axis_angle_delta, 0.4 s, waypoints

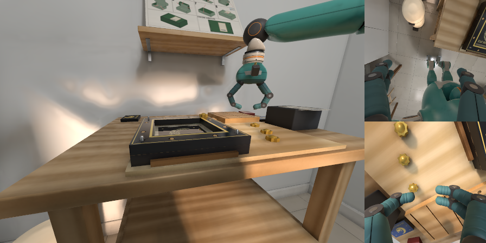R 489 -403 872, 0 0 -100, 63 77 0, 37, tips 0 -28 129, 12 26 130, -12 26 131. L 359 192 1069, 0 0 -100, 0 -100 0, 126, tips 0 75 145, 12 -74 147, -12 -74 147. Base. Camera 178 -35 926, 91 -36 -22, -37 -93 0

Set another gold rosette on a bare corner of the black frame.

right position: -1.0 -3.4 -1.9; rotation: 0.00 0.00 1.00 28.5; gripper: 3.7; thumb: 0.0 0.0 0.0; index: 0.0 0.1 0.0; middle: 0.0 0.0 0.0
left position: 0.0 -0.1 0.0
base: 0.0 0.0 0.0
